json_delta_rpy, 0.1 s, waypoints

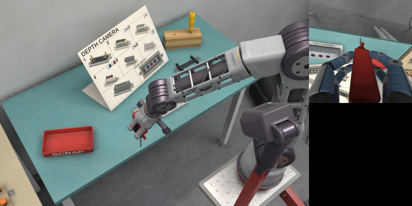R 632 316 208, 33 9 -94, -21 98 2, 33, tips 19 -20 146, 18 29 146, -18 25 146, -18 -25 146. Camera 92 653 1150, 50 -36 -79, -59 -81 0

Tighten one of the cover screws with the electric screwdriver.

{"arm": {"position": {"x": 52.3, "y": -38.1, "z": 28.4}, "rotation": {"roll": -0.1, "pitch": -0.1, "yaw": -0.1}, "grip": 0.15, "thumb": {"thumb_x": -0.5, "thumb_y": 28.7, "thumb_z": -14.2}, "index": {"index_x": 2.0, "index_y": -43.9, "index_z": -21.0}, "middle": {"middle_x": 2.0, "middle_y": -43.0, "middle_z": -24.0}, "ring": {"ring_x": 2.0, "ring_y": 43.0, "ring_z": -22.0}}}
